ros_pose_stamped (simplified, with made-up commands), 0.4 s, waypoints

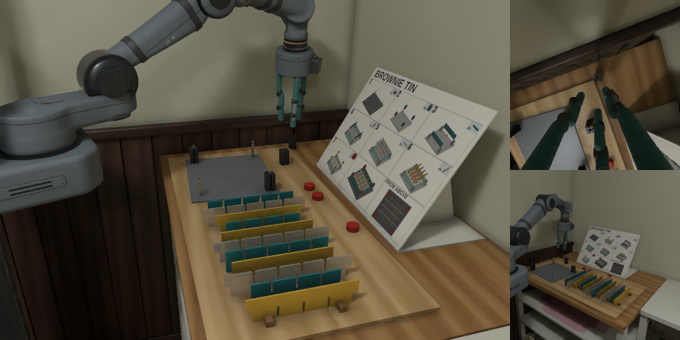R 714 55 111, 8 14 -99, 99 8 9, 43. Base. Camera -9 -873 470, 50 77 -41, 84 -54 0
pose: {position: {x: 0.7144, y: 0.0550, z: 0.1110}, orientation: {x: -0.675, y: -0.733, z: -0.080, w: 0.018}}
gripper: {position: 0.0429}
base: {forward: 0.0000, left: 0.0000, turn_left: 0.000}

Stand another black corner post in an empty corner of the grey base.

pose: {position: {x: 0.7448, y: 0.0804, z: 0.0815}, orientation: {x: -0.730, y: -0.677, z: -0.098, w: 0.022}}
base: {forward: -0.0002, left: -0.0002, turn_left: 0.000}
